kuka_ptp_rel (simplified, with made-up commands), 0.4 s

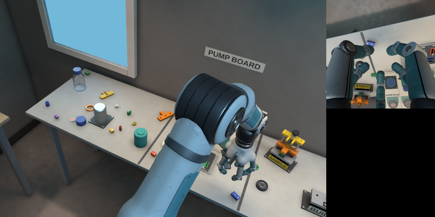R joints 29 32 102 0 46 -38, 533 -259 944, 0 0 -100, 99 16 0, 49, tips 0 -34 147, 31 -10 146, 19 26 146, -19 26 146, -31 -10 146. Torso joints 703. Base. Camera -106 -79 1754, 74 11 -67, 21 -98 6

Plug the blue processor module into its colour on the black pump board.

PTP_REL {A1 2.01, A2 5.24, A3 -3.26, A4 -0.06, A5 -1.98, A6 14.76}
GRIP(35.4)
SET_thumb({thumb_x 0.0, thumb_y 6.8, thumb_z -2.1})
SET_index({index_x -9.3, index_y 3.1, index_z -2.9})
SET_middle({middle_x -5.7, middle_y -7.6, middle_z -2.9})
SET_ring({ring_x 5.8, ring_y -7.7, ring_z -2.9})
SET_little({little_x 9.3, little_y 3.1, little_z -2.9})
